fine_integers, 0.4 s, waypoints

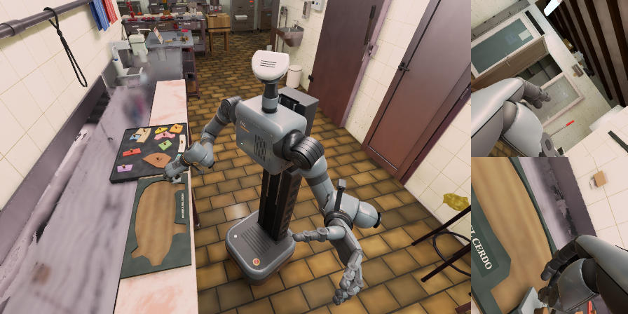R 437 -232 74, 0 -42 -91, 98 -16 8, 10, tips 17 34 123, 25 60 125, 6 60 124, -13 40 66. L 396 504 436, 97 -18 17, -16 -98 -12, 96, tips 17 13 122, 29 -106 123, 6 -107 125, -18 -107 121. Base. Camera 638 558 874, -45 -60 -66, -80 60 -1
43683,-23219,7361,21365,17826,-3916,965,1683,3396,12335,2471,6049,12481,560,5973,12444,-1310,4013,6622,39603,50400,43639,19653,-2999,23674,9600,1684,1261,12196,2906,-10596,12350,560,-10688,12460,-1799,-10703,12098,0,0,0

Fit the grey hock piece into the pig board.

43207,-24685,8264,23834,15073,-4617,2536,1682,2657,12404,2520,6796,12460,560,6799,12421,-1311,4015,6710,39618,50400,43634,19648,-2999,23671,9600,1683,1261,12197,2905,-10594,12350,560,-10686,12460,-1800,-10704,12098,0,0,0
